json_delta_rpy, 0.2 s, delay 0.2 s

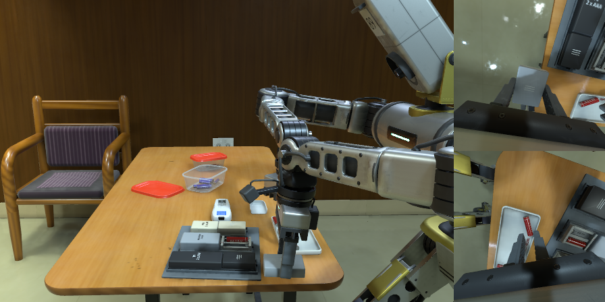R 353 -19 60, 0 0 -100, 92 40 0, 18. L 409 160 64, 10 -2 -99, -17 -99 0, 53. Base. Camera 593 825 438, -11 -97 -23, -99 12 0

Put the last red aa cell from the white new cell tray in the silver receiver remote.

{"right": {"position": {"x": -2.4, "y": 4.0, "z": -11.8}}, "left": {"grip": 0.39}}
